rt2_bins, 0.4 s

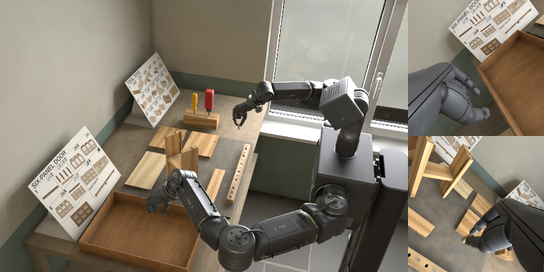R 470 -410 1099, 0 0 -100, 100 0 0, 0, tips 13 32 105, 13 48 105, 5 37 55, -8 35 48, -18 35 44. L 617 201 1103, -1 1 -100, -100 0 1, 14, tips 13 -21 104, 13 -58 106, 5 -36 63, -9 -34 56, -18 -33 50. Base. Camera 202 1109 2134, 22 -78 -58, -96 -28 2

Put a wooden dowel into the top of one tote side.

0 165 147 169 128 128 128 253 128 128 128 128 128 128 128 128 128 128 128 128 128 128 128 128 128 128 128 128 128 212 128 128 128 128 128 128 128 128 128 128 128 128 128 128 128 128 128 128
